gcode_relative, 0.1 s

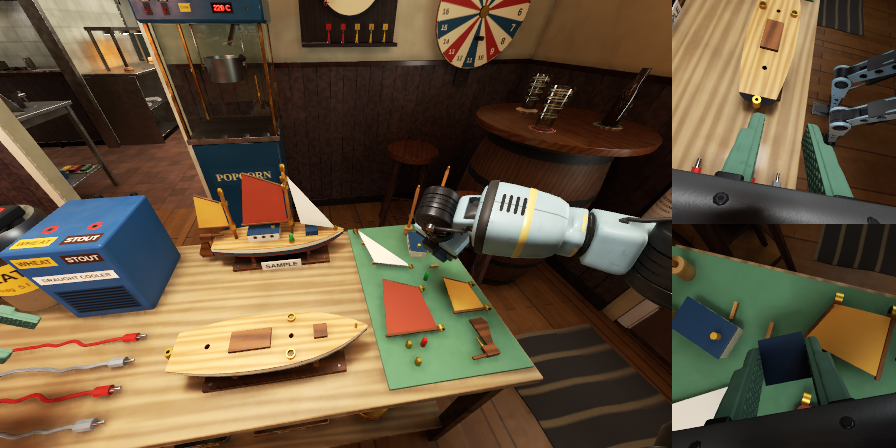R 592 -351 129, 24 -45 -86, -88 -47 0, 37. L 394 389 271, 0 -71 -71, -100 0 0, 34. Base. Head -8 39. Camera 189 -12 584, 77 -10 -63, -13 -99 0

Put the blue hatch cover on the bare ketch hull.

T1 G91 G1 X-8.6 Y19.4 Z9.5 A0.0 B-0.3 C3.5 S33.4
